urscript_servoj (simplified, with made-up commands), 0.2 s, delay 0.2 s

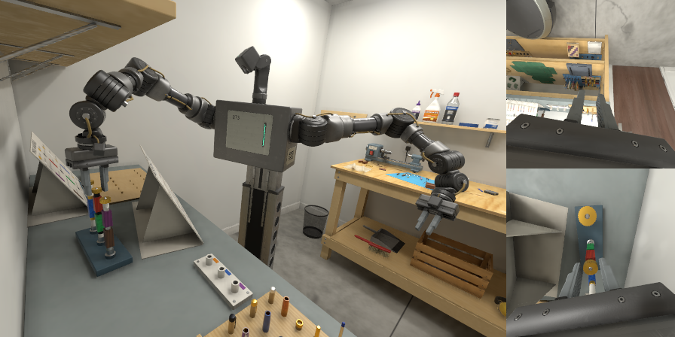R joints 114 10 -131 64 -67 37 -120, 651 -205 1064, 0 0 -100, 99 -12 0, 32. L joints 71 131 -109 88 -35 51 27, 94 702 975, 59 -32 -74, 54 84 7, 22. Torso joints 769. Base. Camera 1010 447 1341, -87 -40 -28, -44 89 9
right: servoj([1.9897, 0.1734, -2.2836, 1.1232, -1.1616, 0.6383, -2.0916])
right: rq_move(182)
left: servoj([1.2452, 2.2865, -1.9084, 1.5422, -0.6048, 0.8911, 0.4764])
left: rq_move(203)
set_torso([0.769])
set_base([0.000, 0.000, 0.0000])

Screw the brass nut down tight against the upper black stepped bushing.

right: servoj([1.9970, 0.1680, -2.3084, 1.1276, -1.1347, 0.6544, -2.4293])
right: rq_move(219)
left: servoj([1.2452, 2.2867, -1.9079, 1.5432, -0.6048, 0.8901, 0.4768])
set_base([0.000, 0.000, 0.0002])
